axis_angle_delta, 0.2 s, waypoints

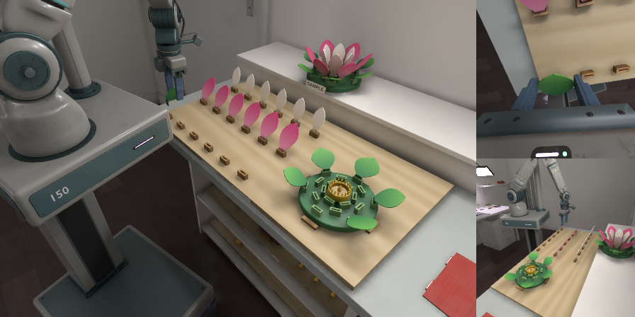R -9 390 99, -1 -3 -100, 95 -32 0, 57. Base. Camera 689 -186 549, -48 61 -63, 79 61 -2

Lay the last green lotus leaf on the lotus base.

position: 3.8 -0.9 2.7; rotation: 0.00 0.00 -1.00 14.5; gripper: 5.3
base: 0.0 0.0 0.0
